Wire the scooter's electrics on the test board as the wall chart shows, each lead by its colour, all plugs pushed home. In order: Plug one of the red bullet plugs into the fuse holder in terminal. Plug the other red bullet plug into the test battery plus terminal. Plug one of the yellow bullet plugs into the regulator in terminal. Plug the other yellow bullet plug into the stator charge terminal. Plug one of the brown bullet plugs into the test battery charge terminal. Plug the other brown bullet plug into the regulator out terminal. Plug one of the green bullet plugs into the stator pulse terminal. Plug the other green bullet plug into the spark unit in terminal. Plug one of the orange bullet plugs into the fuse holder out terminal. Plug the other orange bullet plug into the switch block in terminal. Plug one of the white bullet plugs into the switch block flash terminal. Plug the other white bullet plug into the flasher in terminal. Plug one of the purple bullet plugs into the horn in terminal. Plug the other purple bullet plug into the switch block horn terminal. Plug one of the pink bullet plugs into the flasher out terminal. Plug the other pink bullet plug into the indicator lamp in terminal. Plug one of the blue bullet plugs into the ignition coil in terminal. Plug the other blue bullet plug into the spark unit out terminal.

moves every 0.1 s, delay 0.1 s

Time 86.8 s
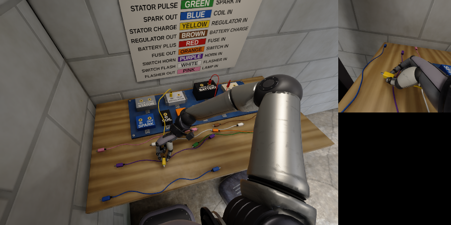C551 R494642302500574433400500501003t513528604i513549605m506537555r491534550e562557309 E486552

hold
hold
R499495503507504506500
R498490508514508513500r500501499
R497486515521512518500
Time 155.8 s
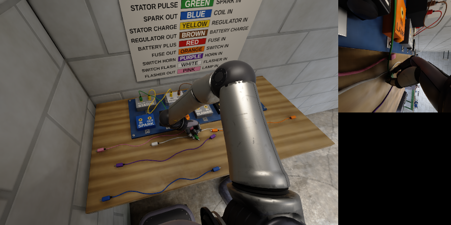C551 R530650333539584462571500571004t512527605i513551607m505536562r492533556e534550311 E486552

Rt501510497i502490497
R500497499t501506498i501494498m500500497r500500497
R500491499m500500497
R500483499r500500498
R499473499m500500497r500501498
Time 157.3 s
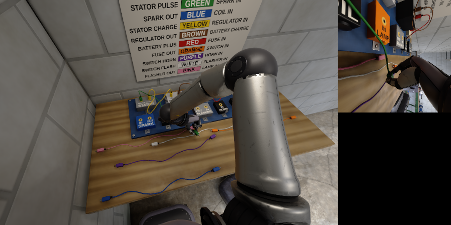C551 R529640334533589469568500573004t513527604i513550606m505537556r492535550e539542308 E486552

R465480507519490524500t501507498r500501499
R460480509519490525500
R457481510518490525500
R455482511517491525500
R454484511516491525500
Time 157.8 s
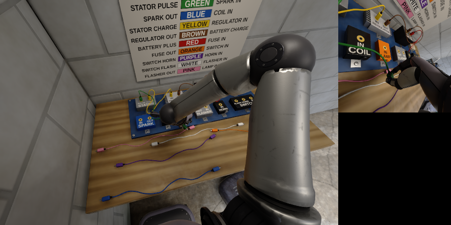C551 R514633338505600496558501582003t513527604i513550606m505537556r492535549e545534302 E486552

R453484512516491526500
R452486513515491526500
R451487513515490527500
R452489513514490527500t501508498i501492498
R452490514513490528500t501510497i501491497m500501498r500500499
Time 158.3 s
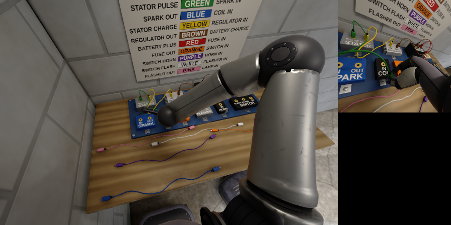C551 R495627344471595514547501588003t513527604i513550606m505537556r492535549e548534302 E486552

R452492514512491528500t502511497i502490496
R453494514512491528500t502512497i502488496r500501498
R454498514511491528500t502513496i502488496m500500499
R457502513511491528500
R463510511509492525500i502487495m500500499
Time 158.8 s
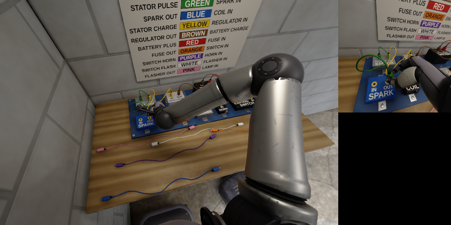C551 R477625349440577522536502593003t513528604i513549606m505538554r492536547e551544307 E486552

R471515509507494521500
R482514506504496514500
hold
Rt501511496i502489496
Rt501507498i501493498
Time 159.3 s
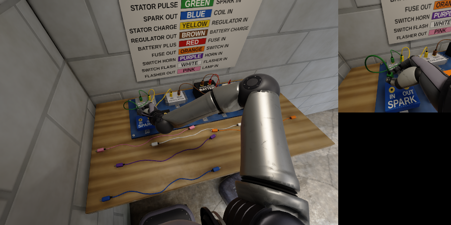C551 R466628353421557522528502596003t513528604i513549605m505538553r492536547e552559312 E486552

Rt501506498i501495498m500500501r500499501
Rm500500502
Ri501494498r500499502
R499501499501500500500
R498507496502500501500
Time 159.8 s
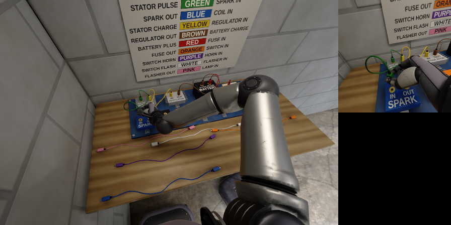C551 R465628353420556522527502596004t513528604i513550605m505538555r492535548e553560312 E486552

R497514494503500502500
R497518493
R498517495
R499514497
R499511498
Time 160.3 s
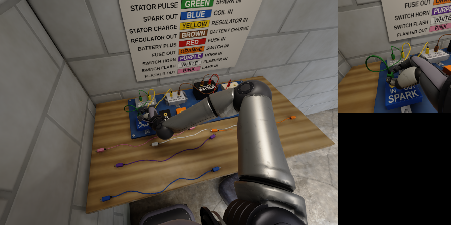C551 R465633351419554523527500596004t513528604i513550605m505538555r492535549e552565313 E486552

R499508499
R499507499
hold
Ri501493498m500499501
Rt500507498i501491497
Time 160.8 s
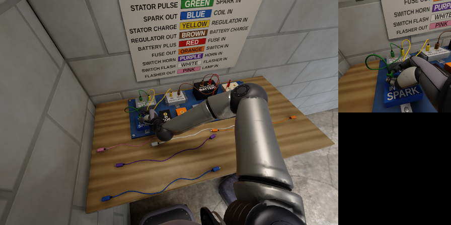C551 R465636351419554523528500596004t514528604i513550605m505538555r492535549e551567314 E486552

Rt499509498i501490497m500500499r500501499
Rt500510497i502489496
Rt500511497i502488496m500501498r500501498
R499502499500499500500t500515495i502485494r500500499
R499502499501495500500t501522491i504478490
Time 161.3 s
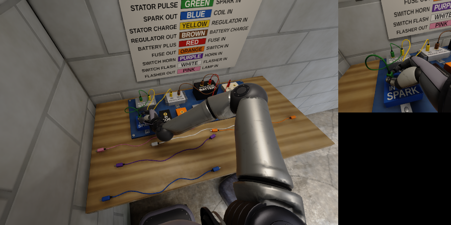C551 R465636351419554523528500596003t514528604i513549605m505538554r492536547e551567314 E486552

R499504499502491499500t501523490
R499505498503497499500i504477489
R499506497504506498500
R498506496504515498500
R497507496503519498500
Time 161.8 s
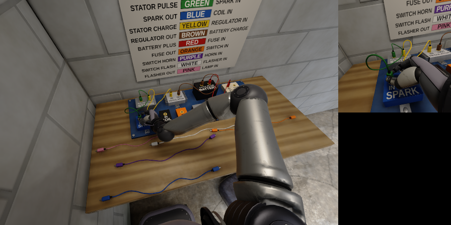C551 R464637351419553524526496597002t514529604i515549605m506538553r492536547e551568314 E486552

R498506497502515499500
hold
R499505499500504499500
Re499507501
hold
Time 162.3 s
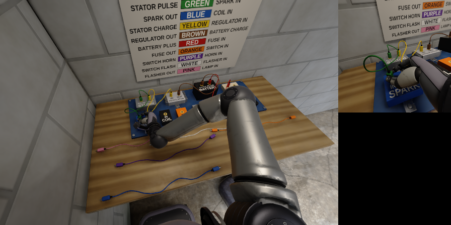C551 R464637351424553537540493591002t514529604i515549605m506538553r492536547e545571315 E486552

hold
hold
hold
R501506501500493499500t501523490i503475488
R502507503501485499500t501525489i503473486
R502508504501478499500i504473486
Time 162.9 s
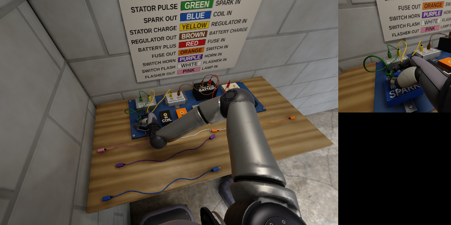C551 R464639351424553537539493592002t515529604i515549605m506538553r492536547e546573315 E486552

R501509503501477499500t500525488
R501509500501489498500
R500510497500504498500
R499509496499516499500
R498508497498520499500
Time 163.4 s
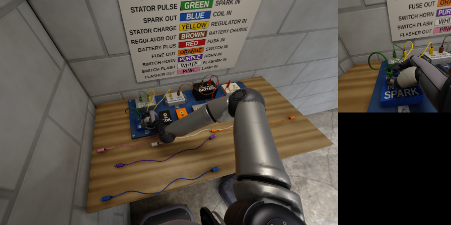C551 R464639352418552524521490597001t517530604i513549605m506538553r492536547e550572314 E486552

R499506498497510499500
R500505500496497500500t497524489
R501501501493491501500
R501496500491493502500
R501495500492496501500
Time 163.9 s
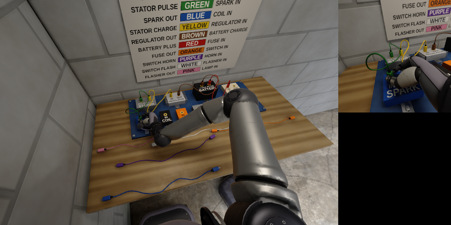C551 R465640352421553531532492594002t516530604i513549605m506538553r492536547e549572315 E486552

R500497499
R500501499499499500500
R500506499503500499500t500519493i504479491m500500499r500500499
Rt499511496i503487495
R500506499t499514495i503484494
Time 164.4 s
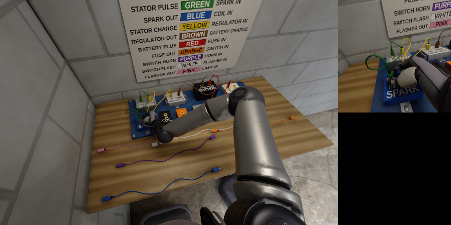C551 R465639351419554524527498596002t513529604i513549605m506538553r492536547e551570314 E486552

Rt498517493i503481492
Rt498520492i502479490
Rt499523491i504476489
Rt499525489i505474487
Rt499520492i503479490
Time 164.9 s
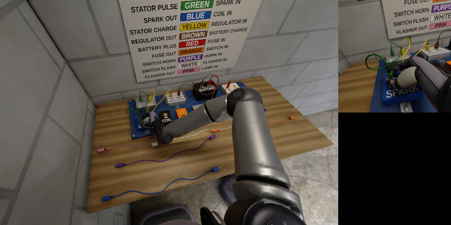C551 R465640352419553525528496596002t514529604i514549605m506538552r492536546e550571314 E486552

Rt499507498i501493498
Rt500499500i501501500
Rt500498500i501502500
Rt499497500i500503500
Rt499496500i499504500
Rt499494500i499506500m500499504r500499504
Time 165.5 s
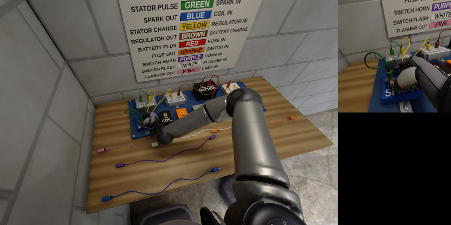C551 R465641351420554525528497596007t515525604i514552606m506538552r492536546e550572314 E486552

Rt498496500m500498506r500499505
Ri499503500m500499506r500500505
Rm500500505r500499505
R499499499m500501504
R499497499499500501500m500500502r500499503
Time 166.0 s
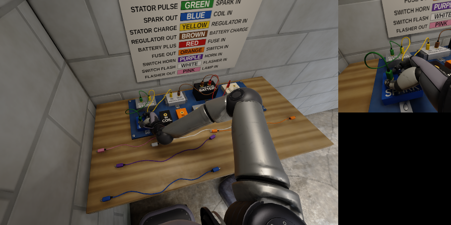C551 R465641351420554525528497596014t513521604i513558606m506536560r492535553e550572314 E486552

R502493498497500501500m500500502
R513486495
R527478492
R541471487499500500500
R548467485
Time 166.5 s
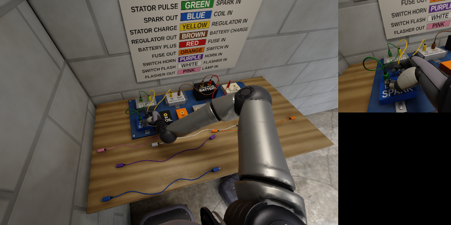C551 R470637350419554524528499596014t513521604i513558606m506536562r492534555e554569313 E486552

R538473487
hold
R508493496
hold
hold
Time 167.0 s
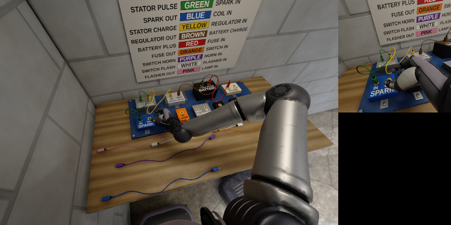C551 R481629346419554524528500596014t513521604i513558606m506536562r492534555e568562307 E486552

hold
B500499500
B500493500
B500482500
B500468500
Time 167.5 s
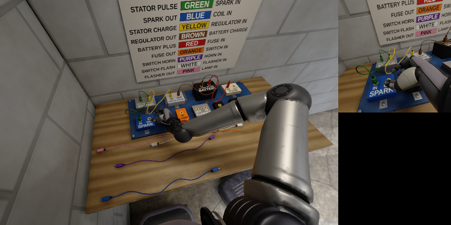C551 R482629347419554524528500596014t513521604i513558606m506536562r492534555e569562307 E486552

B500456500
B500446500
B500439499
B499436499
B499435500
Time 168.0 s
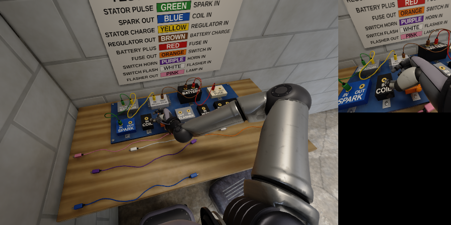C551 R481629346419554523528500596014t513521604i513558606m506536562r492534555e565562306 E486552

B500438500
B500443500
B500451500
B500462500
B500475499
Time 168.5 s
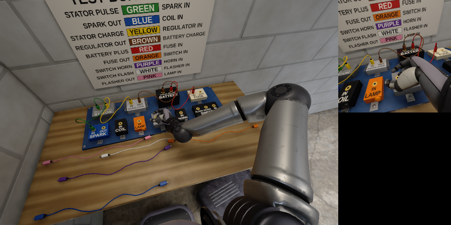C551 R481629346419554523528500596014t513521604i513558606m506536562r492534555e565562306 E486552

B500488500
hold
hold
hold
hold
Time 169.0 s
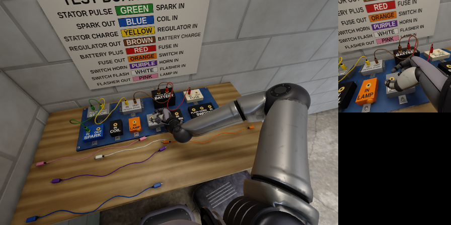C551 R481629346419554523528500596014t513521604i513558606m506536562r492534555e569562307 E486552

hold
hold
hold
R511498492499496496500
R525498484498491492500
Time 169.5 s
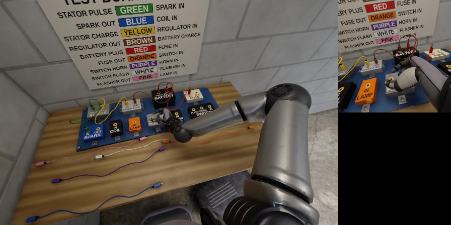C551 R481629346419554523528500596014t513521604i513558606m506536562r492534555e569562306 E486552

R542502474498487488500
R552508466498485487500
R556517461498484486500
R553524460498484487500
R538530464498486488500
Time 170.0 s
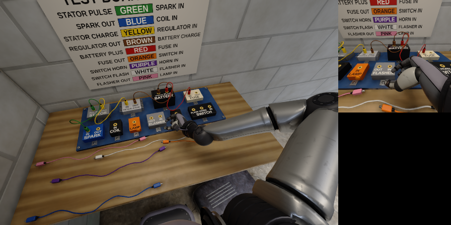C551 R499632336426567509511499599014t513521604i513558606m506536562r492534555e583558295 E486552

R523532472499488490500
R510525482499492493500
R504516491
hold
hold
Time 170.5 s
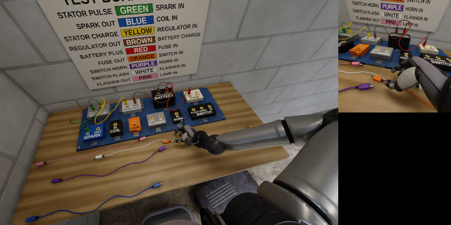C551 R507642327433574499498500600014t513521604i513558606m506536562r492534555e591562288 E486552

hold
hold
R488505500500499500500
R477510499500498500500
R471515499
R473518498
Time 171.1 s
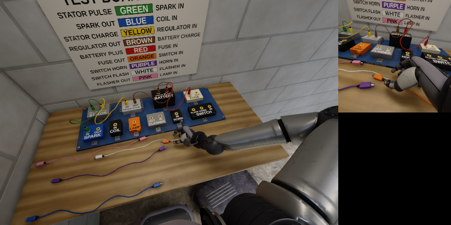C551 R505644327433574498497500600014t513521604i513558606m506536562r492534555e589562291 E486552

R480518498500499500500
R488516498
R494511499
hold
hold
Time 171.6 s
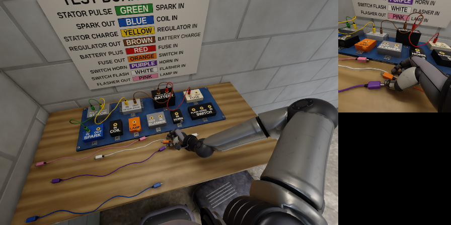C551 R498650326433574497495500600014t513521604i513558606m506536562r492534555e581566299 E486552

hold
R499500499
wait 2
R498500500
R498501501
hold
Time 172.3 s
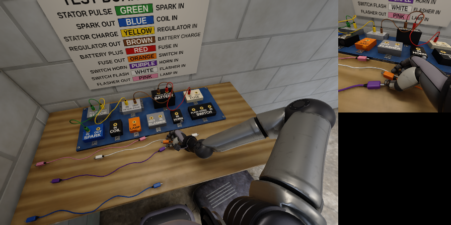C551 R498651326433574497495500600014t513521604i513558606m506536562r492534555e581567299 E486552

hold
hold
hold
Rt500505500i500494500
hold
Ri500493499
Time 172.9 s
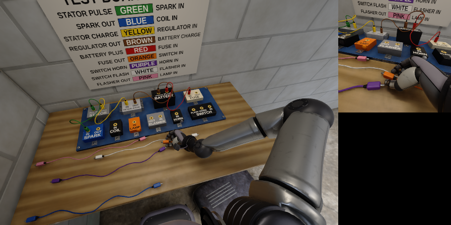C551 R497651326433574497495500600010t513523604i513555606m506536562r492534555e580567299 E486552

Rt500504500i501493499
Rt500504500i501494500
Rt500499500
Rt500505499i501495499
Rt500511497i501490496m500500498r500500498
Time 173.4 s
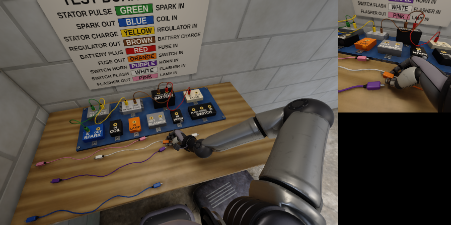C551 R497651326433574497495500600005t513525605i513549606m506536562r492534555e580567299 E486552

Rt500509498i501493497m500500497
Rr500500497
R499497499m500500497
R499492499r500500498
R499483499m500500497r500500498
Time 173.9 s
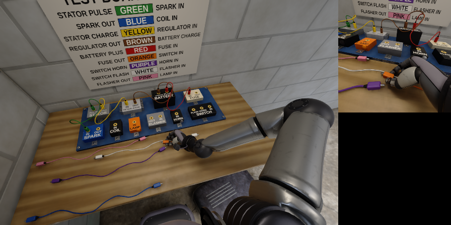C551 R497651326433574497495500600004t513526605i513549605m506537558r492534552e580567299 E486552

R499474500
R500474499
R499481499r500501499
R499490499
hold
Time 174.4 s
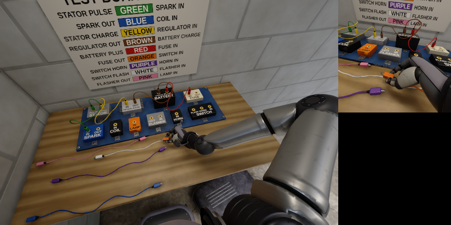C551 R497643326433574497495500600004t512526605i514549605m506537556r492535550e582562297 E486552

hold
hold
R504484498499497497500
R508469497499493493500
R513453498498487487500
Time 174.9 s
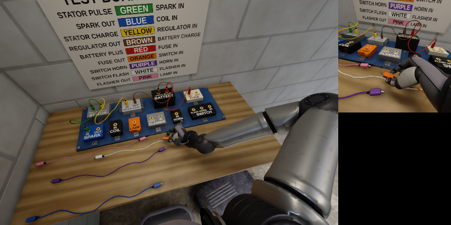C551 R498641326434575496494501600004t512526605i514549605m506537556r492535550e582560296 E486552

R518446500498483483500t501508498i501493498
R522446504499480479500t501510497i501491497m500501499r500500499
R526449508500478476500t501511497i501490497m500501498r500501498
R529455513502476475500t501512497i502489496
R529461516504475474500t501513496i502487495m500500498
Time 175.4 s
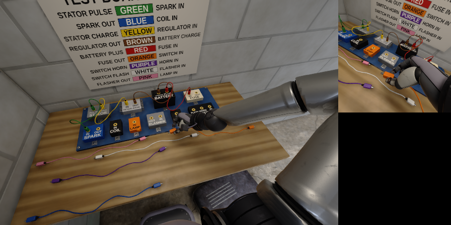C551 R506623327457588481471506596004t512527605i513549606m506538555r492536548e575531286 E486552

R529469519506474474500t501514496i502486495r500500499
R528475522508473474500t501512496i502488496
R527482524510473476500t501508498i501492498
R527486526513472477500t501507498i501493498
R526491528515472479500i501492497m500500501r500500501
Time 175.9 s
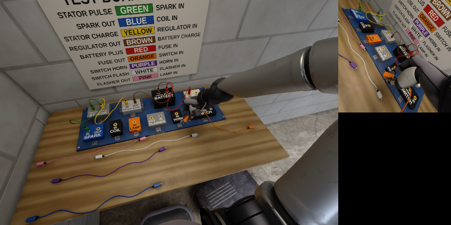C551 R519612335495598482443512581004t512527605i513549606m506537553r492536547e563517277 E486552

R526495530517472480500
R525500532519472483500m500500502
R524503534521473485500i501493498r500499501
R524506536523473487500t501508498
R523509539524473489500t501507498
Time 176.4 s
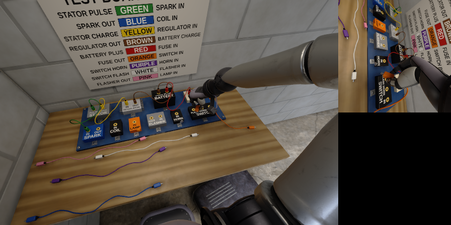C551 R530611348521597509419512558004t512527605i513549606m506537555r492535549e564518279 E486552

R522512542524474492500
R520514545525474494500
R518517548525475497500t501508498i502491497
R516520551525476499500t501510497i502490496m500500499r500501500
R514521552523479500500t501511497i502489496m500500498r500501499
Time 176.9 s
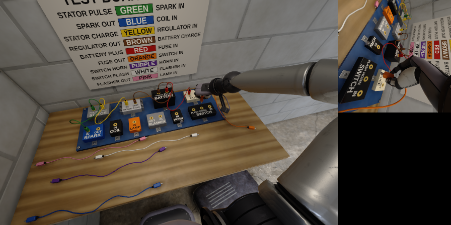C551 R537616366519586547404506528004t512527605i514549606m506537555r492535549e578533285 E486552

R513521552521482501500t501512497i501488496e526580515
R512521553519485502500t502514496i502487495r500501499e509570519
R508521556516488503500i502486495
R503522557513490503500t501514496r500500499
R497520553m500500499
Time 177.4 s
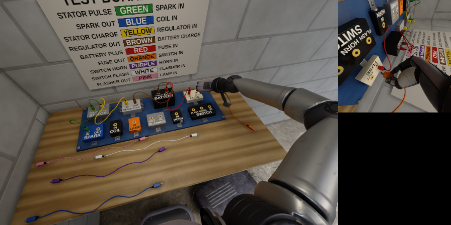C551 R541624388504571570400500506003t513527605i513548606m506537553r492537548e587562292 E486552

R493517542
R492511526502499502500
R493505512
Rt501510497i502490496
R497499500t501506498i501493498
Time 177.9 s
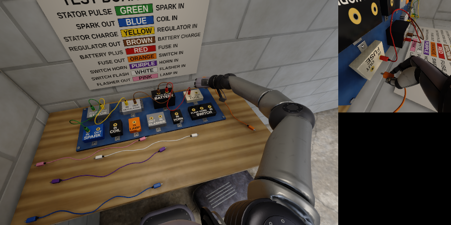C551 R540630401500568574400498502003t512527605i513548606m506537553r492536547e577574302 E486552

Rm500500501r500500501
Rt501507498m500500502r500499502
hold
R499502499
R499509498501500500500
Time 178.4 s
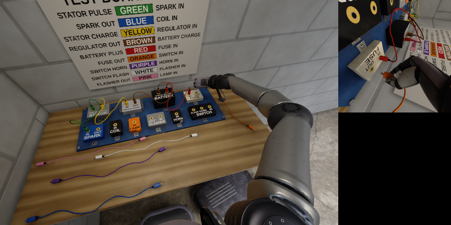C551 R539630401500568574400498502004t513526605i513549606m506537554r492535549e577574302 E486552

R499515498
R499518498
R499516498
R499512498
R499509499
